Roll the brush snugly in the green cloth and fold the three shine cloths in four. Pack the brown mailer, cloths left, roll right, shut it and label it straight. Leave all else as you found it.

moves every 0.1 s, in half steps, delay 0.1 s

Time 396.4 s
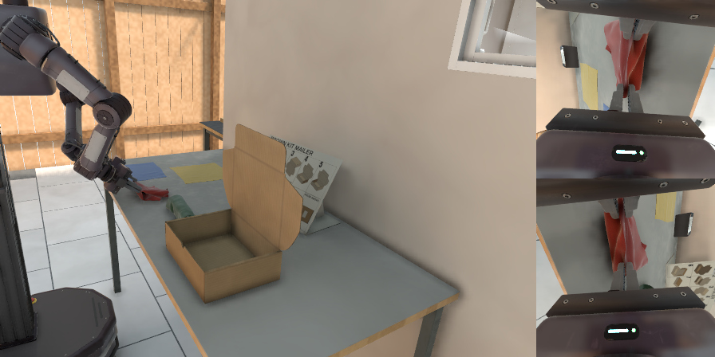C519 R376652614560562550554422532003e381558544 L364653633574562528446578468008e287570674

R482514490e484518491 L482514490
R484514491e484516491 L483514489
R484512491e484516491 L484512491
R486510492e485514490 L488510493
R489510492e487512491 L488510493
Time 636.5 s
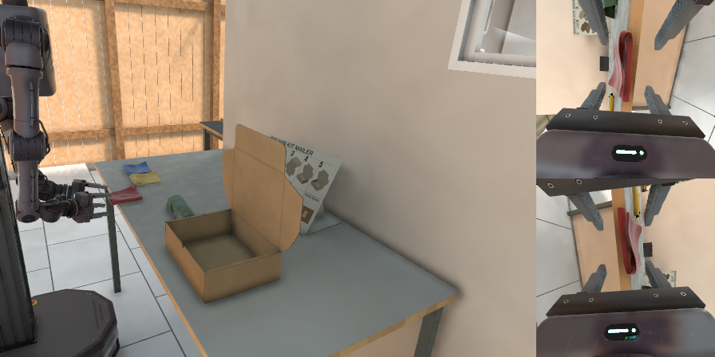C519 R350662599559520578518402511070e327581521 L341662615592520533482598489070e252576615

hold
L499500502
R501500503 L498500504
hold
hold
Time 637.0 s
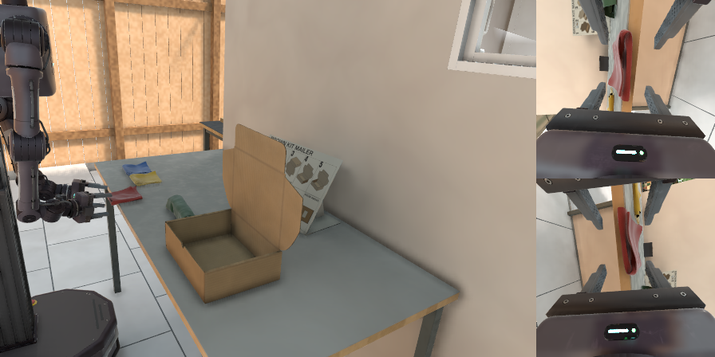C519 R351662599559520578518402512070e328581521 L340662616592521533482598489070e252576615

hold
R504496505502500496500 L507498504502500496500
R513494509504500493500 L513496509503500495500
R517492514505502491500e488502518 L518494512504500493500
R519492515505502491500e486502517 L518492512505500491500
R517492514504500493500e488502518 L518492512504500493500
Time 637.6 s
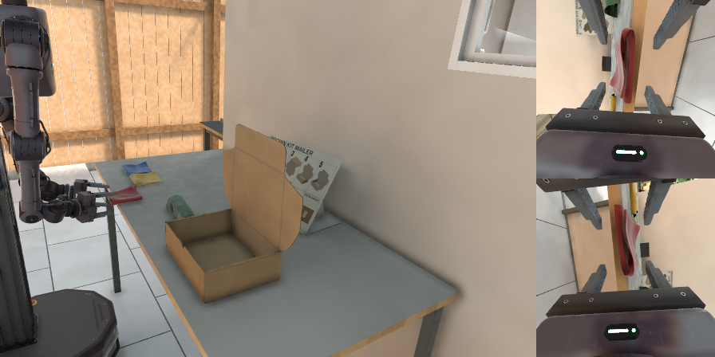C519 R354661601560515578513401509070e325582525 L344661617593516533487599491070e256578614

R514492512503500495500e492500519 L515494510503500495500
R508496507502500496500e496500512
L502500501501500498500
hold
L498498499
